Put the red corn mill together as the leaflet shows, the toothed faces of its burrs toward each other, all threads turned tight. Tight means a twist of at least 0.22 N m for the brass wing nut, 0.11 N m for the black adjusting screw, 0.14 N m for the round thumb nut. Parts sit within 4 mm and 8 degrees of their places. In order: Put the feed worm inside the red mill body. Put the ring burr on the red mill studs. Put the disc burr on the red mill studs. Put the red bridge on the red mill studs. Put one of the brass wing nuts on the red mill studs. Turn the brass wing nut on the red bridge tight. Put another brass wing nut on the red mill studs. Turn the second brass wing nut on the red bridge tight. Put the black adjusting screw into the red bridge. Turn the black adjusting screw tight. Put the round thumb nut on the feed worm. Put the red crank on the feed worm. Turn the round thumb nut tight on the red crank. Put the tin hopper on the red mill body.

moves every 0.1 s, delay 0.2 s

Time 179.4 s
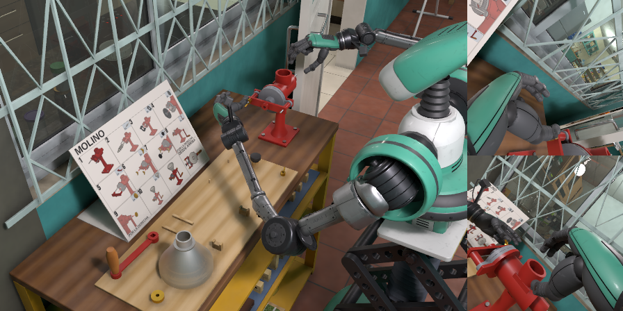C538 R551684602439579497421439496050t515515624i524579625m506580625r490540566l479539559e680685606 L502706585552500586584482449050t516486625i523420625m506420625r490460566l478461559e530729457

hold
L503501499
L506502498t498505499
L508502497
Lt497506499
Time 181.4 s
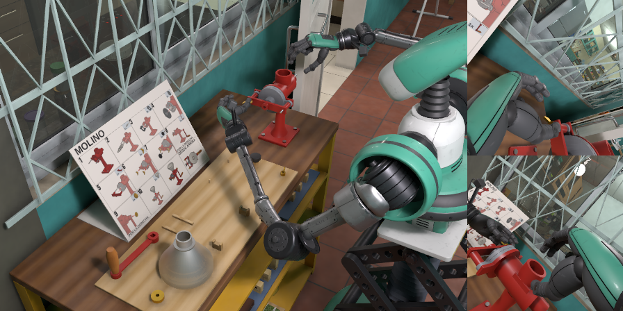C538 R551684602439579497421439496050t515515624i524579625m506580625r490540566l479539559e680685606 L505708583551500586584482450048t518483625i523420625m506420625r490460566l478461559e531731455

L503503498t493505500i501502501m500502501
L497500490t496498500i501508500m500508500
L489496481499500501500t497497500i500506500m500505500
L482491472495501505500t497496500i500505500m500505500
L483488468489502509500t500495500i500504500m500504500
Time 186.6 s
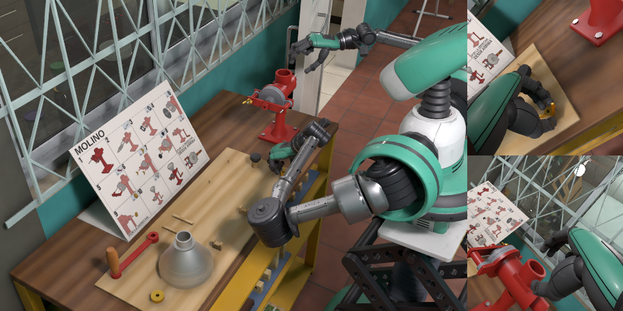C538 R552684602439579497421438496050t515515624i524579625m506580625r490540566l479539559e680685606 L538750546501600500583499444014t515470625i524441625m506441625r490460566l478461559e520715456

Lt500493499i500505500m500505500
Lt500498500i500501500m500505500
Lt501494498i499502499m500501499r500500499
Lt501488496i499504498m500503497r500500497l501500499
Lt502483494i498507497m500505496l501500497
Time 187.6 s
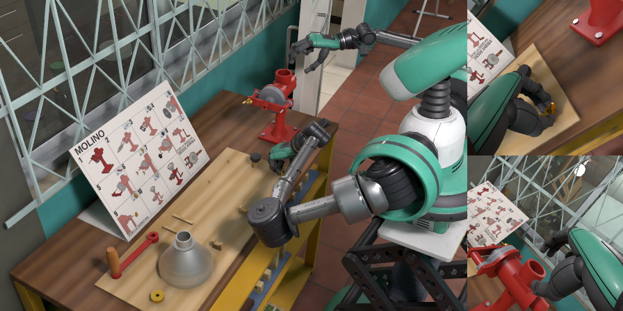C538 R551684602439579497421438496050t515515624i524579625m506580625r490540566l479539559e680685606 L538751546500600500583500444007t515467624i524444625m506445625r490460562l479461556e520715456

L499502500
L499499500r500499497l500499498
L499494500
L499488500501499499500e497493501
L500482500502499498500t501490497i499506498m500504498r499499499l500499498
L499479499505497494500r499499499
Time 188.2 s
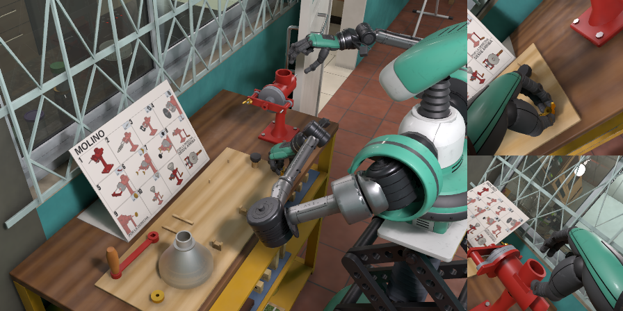C538 R551684602439579497421439496050t515515624i524579625m506580625r490540566l479539559e680685606 L537749546501600500583499444007t515466624i524444625m506445625r491459557l479459553e519714456

L497478498508495490500
L495478497510493486500r500499499
L494478497511492485500
L494479496511492484500
L494480496511492484500
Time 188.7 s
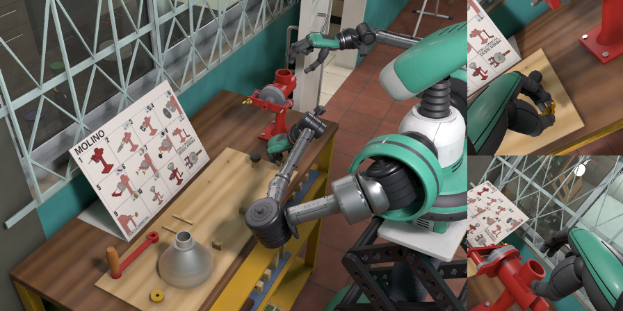C538 R551684602439579497421438496050t515515624i524579625m506580625r490540566l479539559e680685606 L536738545518597514587491451007t515466624i524444625m507444625r490458556l478458551e519713450

L493481496511492484500
L492483497511492485500
L491484496511492485500
L491484496511492485500
L491484497512492485500e504498478
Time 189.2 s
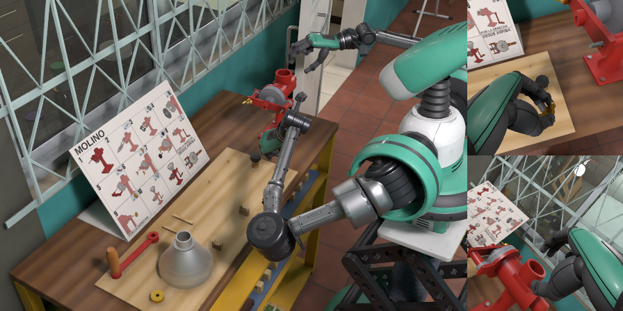C538 R551684602439579497421438496050t515515624i524579625m506580625r490540566l479539559e680685606 L534729545538586534589477460007t515466624i524444625m507444625r490458556l478458551e520713439

L491485497512493485500
L491486497511493484500
L490486498511492484500
L490486499511492485500
L490486500512492485500
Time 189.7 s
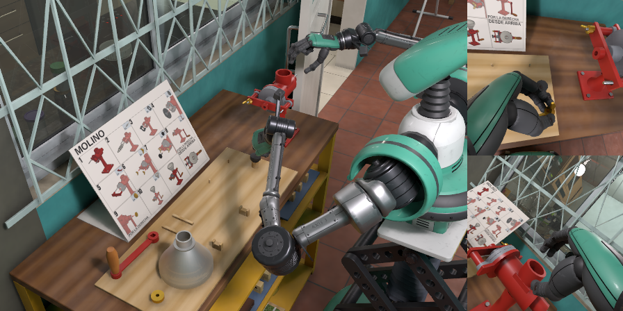C538 R551684602439579497421438496050t515515624i524579625m506580625r490540566l479539559e680685606 L530720544554562557584458466007t515466624i524444625m507444625r490458556l478458551e522713429

L492486503512492485500
L493487506511492484500
L495489510511493484500
L498491513511493485500
L503494516511492485500
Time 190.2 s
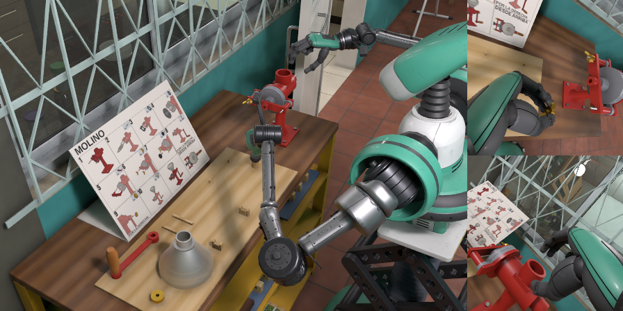C538 R551684602439579497421438496050t515515624i524579625m506580625r490540566l479539559e680685606 L526713546558537572576444468007t515466624i524444625m507444625r490458556l478458551e526716425

L506496518511492485500
L508499518510493486500
L508500516509494489500
L508500514507495492500
L508501512504497494500
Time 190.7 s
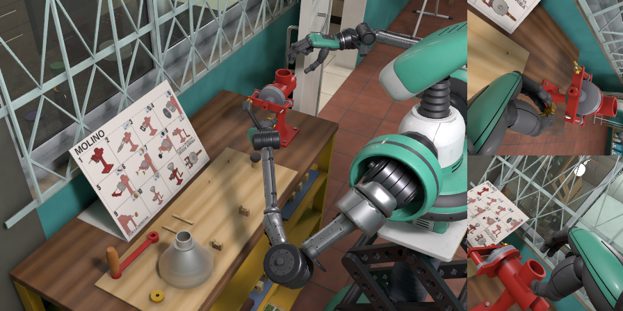C538 R551684602439579497421439496050t515515624i524579625m506580625r490540566l479539559e680685606 L528709555554508584564432465007t515466624i524444625m507444625r490458556l478458551e530725430

L507500511502499497500
L507500510
L504500507
hold
L500500500
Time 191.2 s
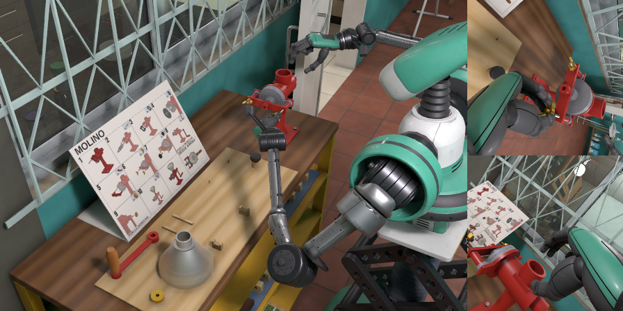C538 R551684602439579497421439496050t515515624i524579625m506580625r490540566l479539559e680685606 L532709562551500586561429464007t515466624i524444625m507444625r490458556l478458551e532729435

hold
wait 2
L503500501500498500500
L504500501499496500500
L505500502499495500500
L504499503
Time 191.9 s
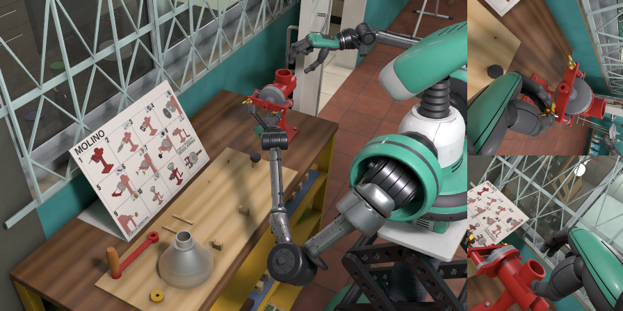C538 R551684602439579497421439496050t515515624i524579625m506580625r490540566l479539559e680685606 L532709562548501588562429466007t515466624i524444625m507444625r490458556l478458551e532729435

L504500504
L502500504e498499503
L502500504
L502499503
L502500502
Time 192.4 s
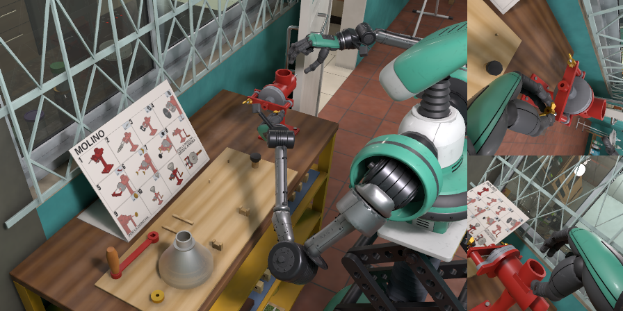C538 R551684602439579497421439496050t515515624i524579625m506580625r490540566l479539559e680685606 L534709564546501589563429468007t515466624i524444625m507444625r490458556l478458551e532730437

hold
hold
hold
L501499502500499500500
L503499504
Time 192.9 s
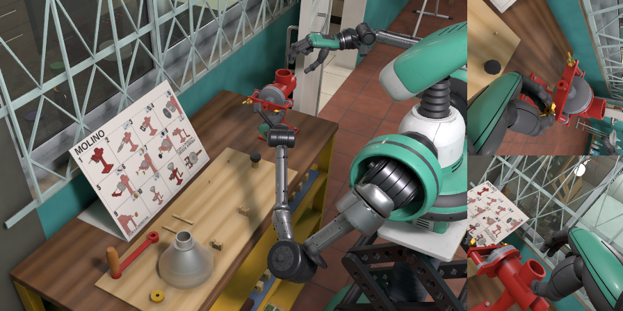C538 R551684602439579497421439496050t515515624i524579625m506580625r490540566l479539559e680685606 L534709564546501589563429468007t515466624i524444625m507444625r490458556l478458551e532730438

L503500505500499500500
L502500504
hold
hold
Lt501492498i499505498m499503499r500499500
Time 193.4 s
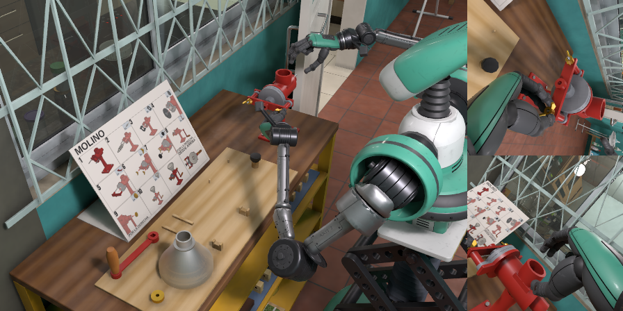C538 R551684602439579497421438496050t515515624i524579625m506580625r490540566l479539559e680685606 L535709566545501589563429468007t515467624i524444625m507444625r490458556l478458551e533731440

Lt500497500i500502500m500501500
Lt500501500i500499500m500499500r500501500
Lt500501500i500498500m501498500r500501500
Lt500502500i500498500m500498500
Lt500502500i500497500m500497500
Lt500505500i500493500m500493500r500500501l500501501
Lt500510500i500488500m500488500r500502503
Lt501514500i500484500m500484501r500501506l500502505
Lt501513500i499485500m500484501r500501504l501501504
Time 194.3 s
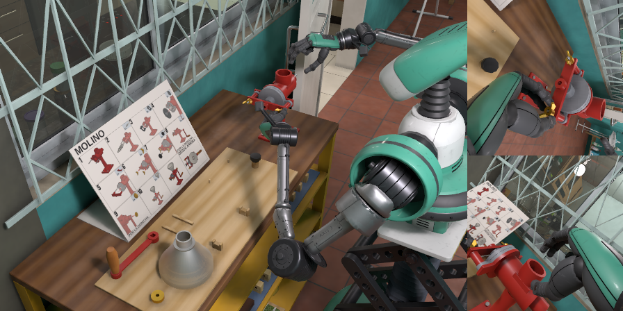C538 R551684602439579497421439496050t515515624i524579625m506580625r490540566l479539559e680685606 L535709566545501589563429468022t514473625i524436626m507436625r490459557l478459552e533731440

Lt500508500m500490500r500500503l501502504
Lr500500502l501501504
Lr500500502l500500504
Lr500500502
L499500500r500500502
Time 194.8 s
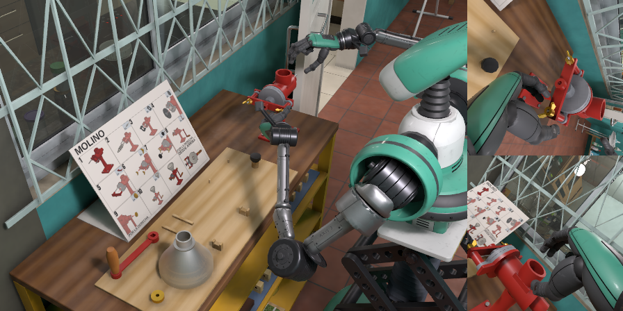C538 R551684602439579497421439496050t515515624i524579625m506580625r490540566l479539559e680685606 L535709566545501589563429468050t515486625i523421626m507421625r490460563l479461558e533731440

L495502500500502500500r500500502
L490504501500504500500r500500502
L489504501500505500500
L491504500500504500500
L497506498
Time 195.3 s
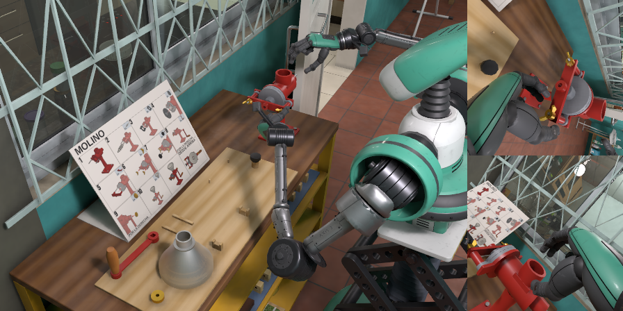C538 R551684602439579497421438496050t515515624i524579625m506580625r490540566l479539559e680685606 L533710566549501587562429466050t515486625i523421626m507421625r490460566l478461560e532730440

L503509497
L505511497
L503512499
L499513501
L495513503
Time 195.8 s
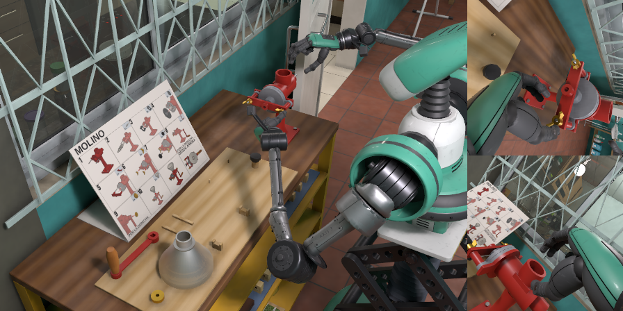C538 R551684602439579497421438496050t515515624i524579625m506580625r490540566l479539559e680685606 L533715566551500586561429464050t515487625i523421626m507421625r490460566l478461560e533731437

L492510504t499496499
L489507506
L488502507t500493499
L487498507t501492499
L488494506
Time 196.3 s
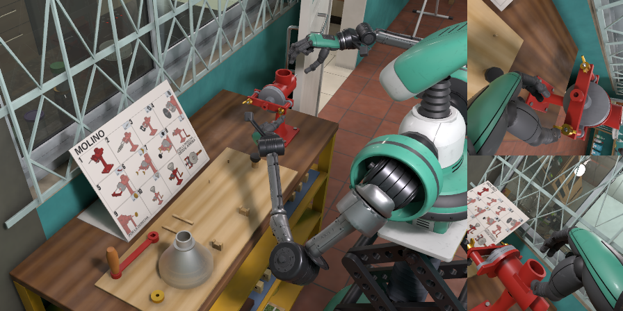C538 R551684602439579497421438496050t515515624i524579625m506580625r490540566l479539559e680685606 L530719568551500586561429464053t513490624i523421626m507421625r490460566l478461560e533731439

L491490505t503494500
L495487503t504497500
L498486501t504499501
L502486499t505502501
L506487497t504504501e495494500
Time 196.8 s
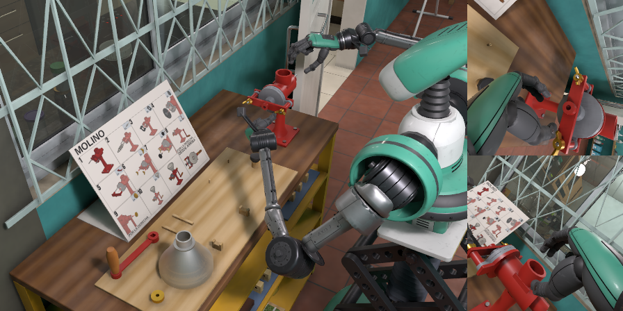C538 R551684602439579497421439496050t515515624i524579625m506580625r490540566l479539559e680685606 L525716570551501586561429464044t513480623i523421626m507421625r490460566l478461560e531730442

L510489496t503506501
L512493495t502507501
L513498494t500508501
L512502494t498508500
L511505494t497507500
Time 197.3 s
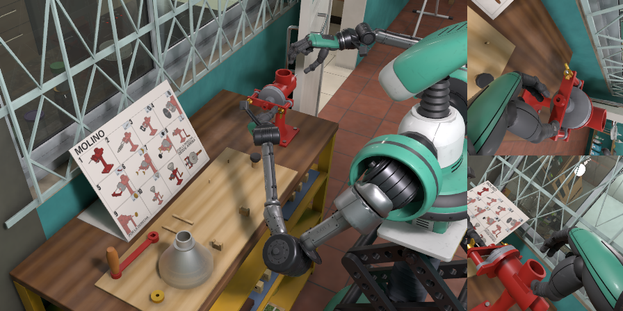C538 R551684602439579497421439496050t515515624i524579625m506580625r490540566l479539559e680685606 L529711568551500586561429465046t519482625i523421626m507421625r490460566l478461560e530728441

L510509495t496506500
L506512497t495504500
L503514499
L499514501t494500500
L495513502t494498499
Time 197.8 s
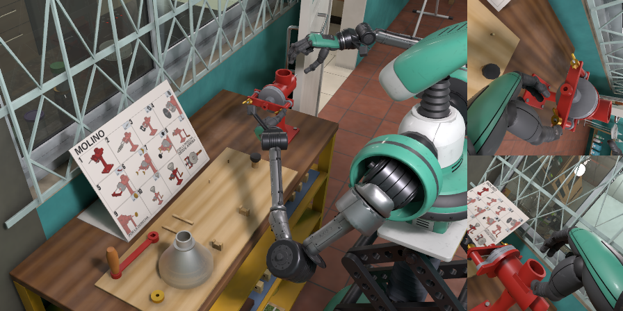C538 R551684602439579497421438496050t515515624i524579625m506580625r490540566l479539559e680685606 L533715566551500586561429464054t518491625i523421626m507421625r490460566l478461560e533730438

L491510504t495496499
L489507506t497494499
L487502507t499492500
L487498507t500491500
L488493506t502491500
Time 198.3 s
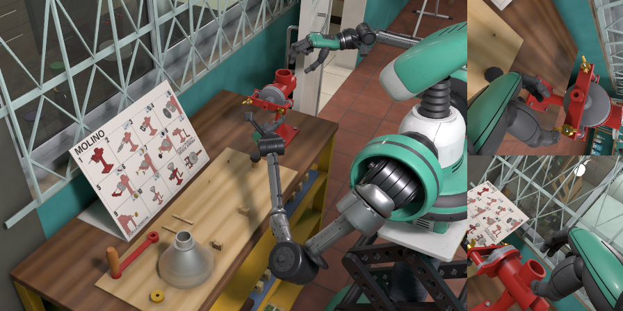C538 R551684602439579497421438496050t515515624i524579625m506580625r490540566l479539559e680685606 L530719568551500586561429464055t511492624i523421626m507421625r490460566l478461560e533731439

L491490505t504492500
L495487503t506494500
L498486501t506497501
L502486499t506500501
L506487497t505503501
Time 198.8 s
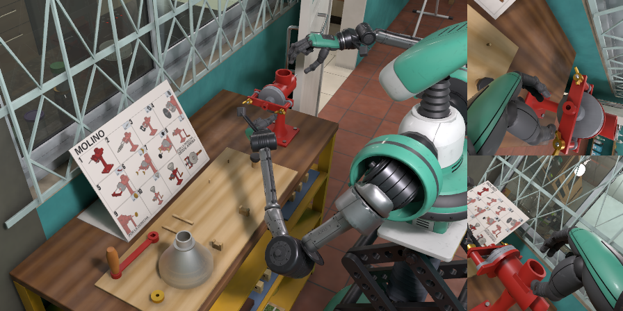C538 R551684602439579497421439496050t515515624i524579625m506580625r490540566l479539559e680685606 L525715570551501586561429464044t511480623i523421626m507421625r490460566l478461560e531729442

L510489496t504506501
L512493495t503507501
L513498494t501509500
L512502494t500509500
L511506495t498509500
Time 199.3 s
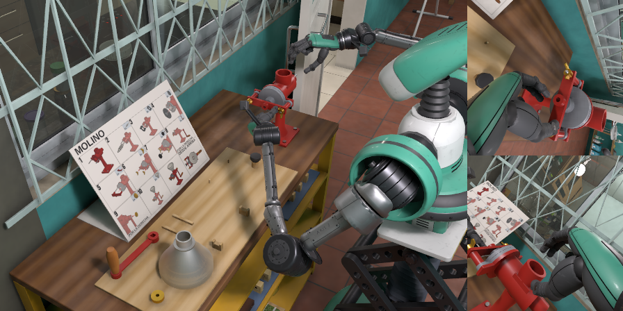C538 R551684602439579497421439496050t515515624i524579625m506580625r490540566l479539559e680685606 L529711568551500586561429465045t519481625i523421626m507421625r490460566l478461560e530729441

L508509496t496507500e502500492
L505507497t495505500e500499494
Lt494503500e500499497
Lt494500500
Lt494499499
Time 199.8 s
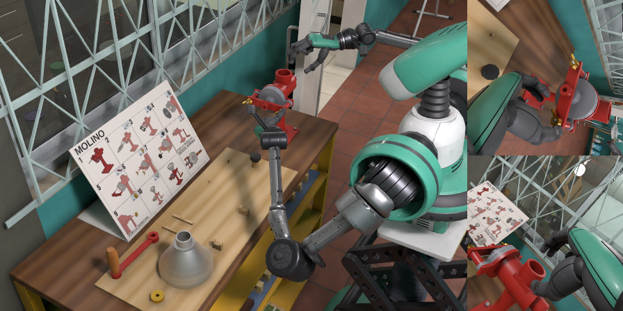C538 R551684602439579497421439496050t515515624i524579625m506580625r490540566l479539559e680685606 L532713566551500586561429465053t519490625i523421626m507421625r490460566l478461560e531729438

Lt494497499
L501505499
L502510499t495496500
L499513500t496496500
L495512502t497495500
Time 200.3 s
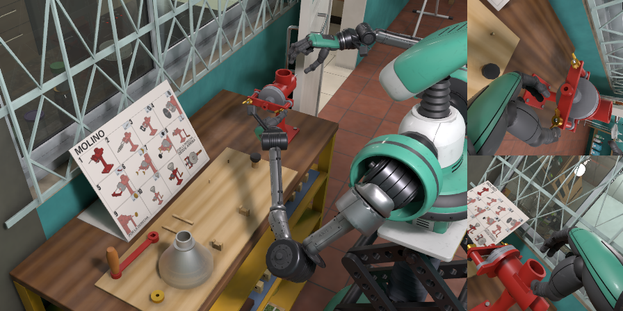C538 R551684602439579497421438496050t515515624i524579625m506580625r490540566l479539559e680685606 L533714566551501586561429465053t515490624i523421626m507421625r490460566l478461560e532730438

L491510504t498494500
L489507506
L488502507t501493500
L488498507
L489493506t504494500
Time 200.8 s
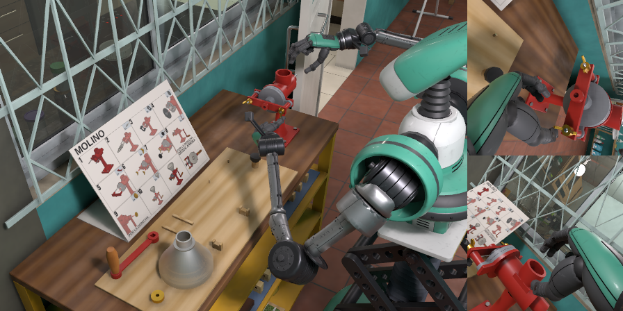C538 R551684602439579497421438496050t515515624i524579625m506580625r490540566l479539559e680685606 L530719568551500586561429464051t510488624i523421626m507421625r490460566l478461560e532730439

L492490505t505496500
L495487503t506498500
L498485501t506500500
L502486499t506502500
L506486498t504504500
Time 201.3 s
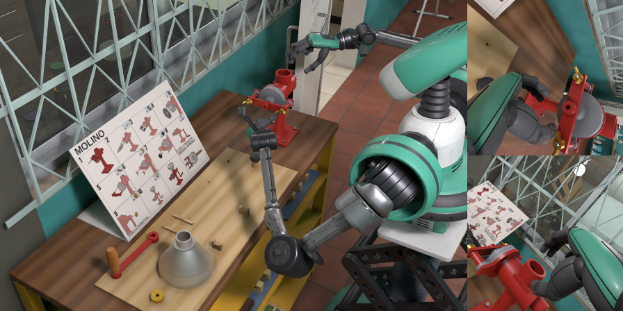C538 R551684602439579497421439496050t515515624i524579625m506580625r490540566l479539559e680685606 L525716570551501586561429464044t513480624i523421626m507421625r490460566l478461560e530729442

L509490496t503506501
L512493494t502507501
L513498493t500508501
L513501494t498508500
L511506495
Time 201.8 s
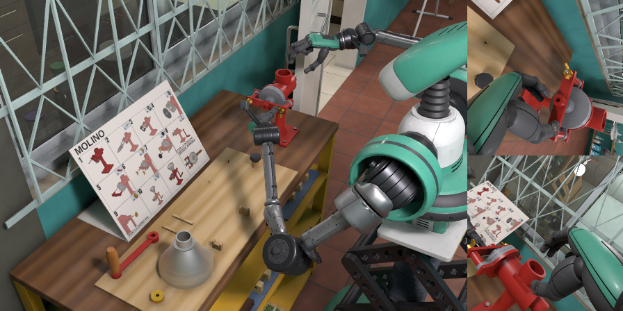C538 R551684602439579497421439496050t515515624i524579625m506580625r490540566l479539559e680685606 L529711568551500586561429465046t519482624i523421626m507421625r490460566l478461560e530729441

L509510495t496506500
L506512497t495504500
L503513498t494502500
L499513501
L495513503t494497500
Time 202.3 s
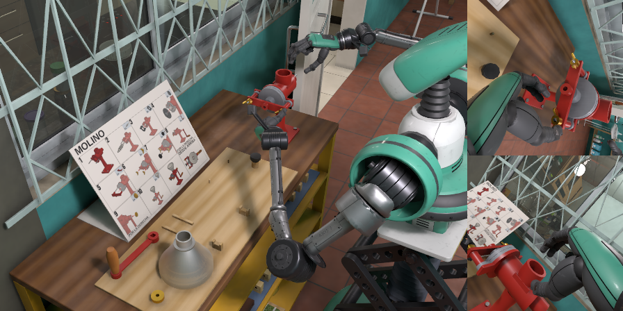C538 R551684602439579497421439496050t515515624i524579625m506580625r490540566l479539559e680685606 L533714566551500586561429464054t518490624i523421626m507421625r490460566l478461560e533730438

L491510505t495495500
L489507506t496493500
L487502506t499492500
L488498506t501492500
L489493506t503492500
